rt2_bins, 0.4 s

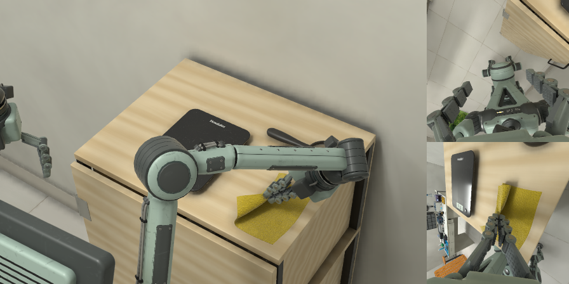R 378 -498 43, 47 44 -77, -56 -52 -64, 2. L 407 -4 165, 0 0 -100, 0 -100 0, 116. Camera -560 -248 1112, 72 -10 -69, -17 -98 -4

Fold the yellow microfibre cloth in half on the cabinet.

0 112 114 121 129 127 128 243 128 128 128 128 128 128 0
